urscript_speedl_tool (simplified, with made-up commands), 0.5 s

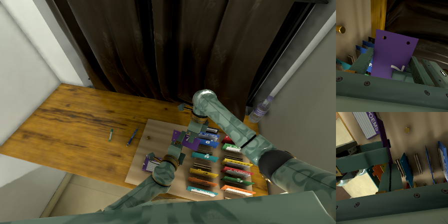R 105 608 302, -13 95 -28, 39 31 87, 1. L 62 626 306, 40 30 86, 13 -95 27, 75. Base. Camera 1540, 0 80 60, 100 0 0

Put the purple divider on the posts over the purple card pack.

right: speedl(in_tool([0.000, 0.001, 0.000, 0.00, 0.00, 0.00]), a=5)
right: rq_move(200)
left: speedl(in_tool([0.000, 0.000, 0.000, 0.00, 0.00, 0.00]), a=5)
left: rq_move(87)
set_base([0.000, 0.000, 0.000])
